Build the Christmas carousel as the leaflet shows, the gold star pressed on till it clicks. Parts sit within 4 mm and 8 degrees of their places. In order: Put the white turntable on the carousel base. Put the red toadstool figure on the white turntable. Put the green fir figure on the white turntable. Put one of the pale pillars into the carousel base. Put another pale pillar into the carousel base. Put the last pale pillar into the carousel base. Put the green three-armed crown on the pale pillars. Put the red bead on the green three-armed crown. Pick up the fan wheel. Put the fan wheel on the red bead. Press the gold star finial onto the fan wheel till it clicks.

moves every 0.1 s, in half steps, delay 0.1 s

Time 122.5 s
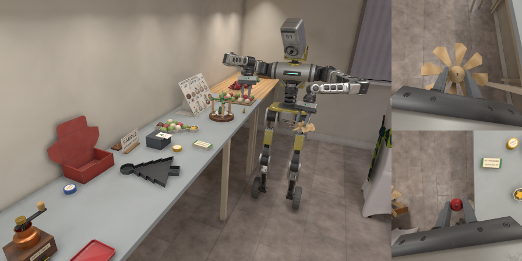C524 R578618644490594467404500528027e563575732 L653647607465585460425500566037e745600636

B473500495
B479500496
B486500497
B492500499
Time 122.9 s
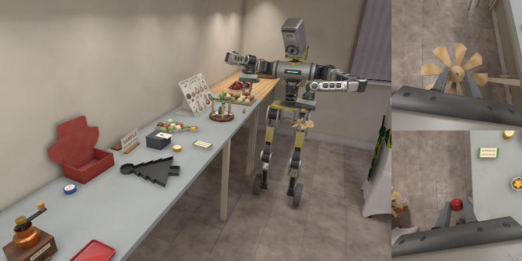C524 R582618655490594467405500530027e567575742 L656647617464585461426500567037e748600644

B497500498
B498500492
B497500482
B496500470
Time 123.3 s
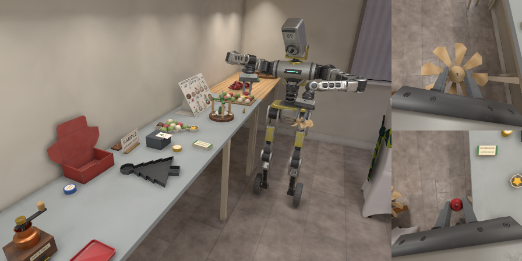C524 R581618658489594468405500532027e567575746 L654648618464585462427500568037e746600644

R499498504 L498500502 B494501458
B492501448
R498500502 B491500440
L500498502 B490500433
